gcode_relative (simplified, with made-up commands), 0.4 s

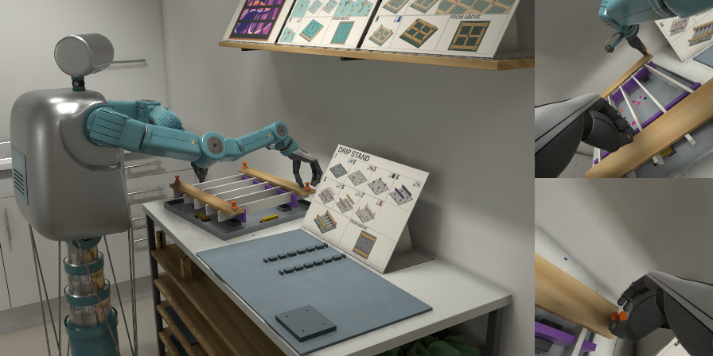R 723 -281 114, 2 -14 -99, 97 -24 5, 28, tips 16 25 124, 21 68 125, 4 68 126. L 402 -96 162, 0 0 -100, -99 -10 0, 0, tips 14 -43 123, 21 -50 125, 5 -49 125. Base. Camera -474 -1719 687, 56 78 -28, 81 -59 -2

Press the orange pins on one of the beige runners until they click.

T1 G91 G1 X-0.3 Y-0.2 Z27.5
